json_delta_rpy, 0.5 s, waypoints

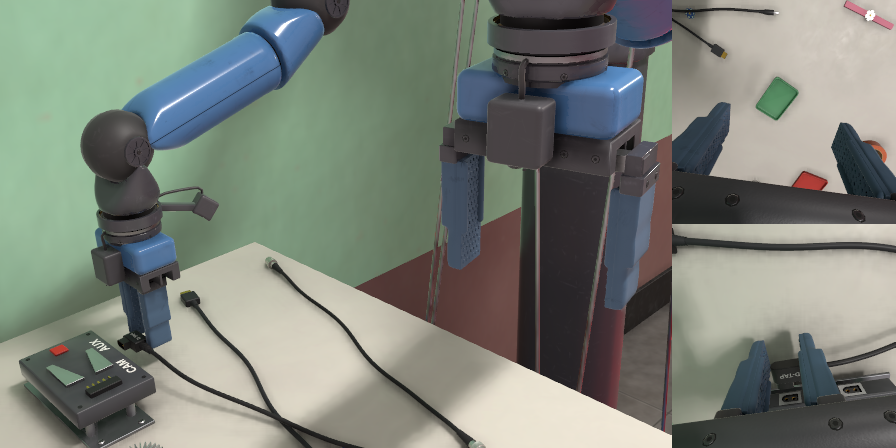R 506 -274 40, -1 0 -100, 19 98 0, 29. L 592 231 290, 0 0 -100, 0 100 0, 94. Base. Camera 1041 418 530, -73 -56 -40, -59 81 -5

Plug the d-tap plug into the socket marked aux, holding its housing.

{"right": {"position": {"x": 10.1, "y": -1.1, "z": 0.8}, "rotation": {"roll": 0.1, "pitch": -0.1, "yaw": 0.5}, "grip": 0.00}, "left": {"position": {"x": 0.1, "y": -0.1, "z": -0.1}, "rotation": {"roll": 0.1, "pitch": 0.0, "yaw": 0.0}}}
